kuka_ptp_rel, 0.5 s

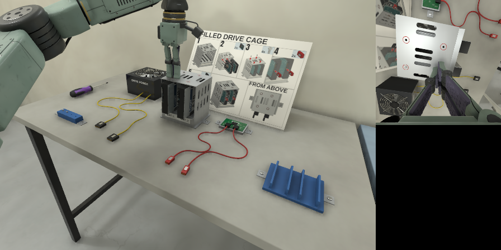R joints -36 108 76 74 76 108 44, 795 -33 165, 0 0 -100, -100 -6 0, 0. Torso joints 571. Base. Camera 202 -330 368, 80 32 -51, 40 -92 4

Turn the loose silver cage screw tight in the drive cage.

PTP_REL {A1 0.51, A2 0.84, A3 -0.39, A4 -1.21, A5 -0.56, A6 0.82, A7 0.09}
GRIP(15.0)
